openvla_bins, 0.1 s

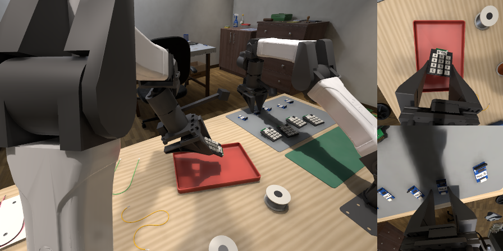R 288 -69 789, 5 83 55, -93 24 -27, 34. L 54 52 497, 45 74 50, -4 57 -82, 51. Camera 396, -4 -84 -54

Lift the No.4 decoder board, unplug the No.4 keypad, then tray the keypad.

128 126 125 127 128 128 117 129 136 132 126 127 127 136
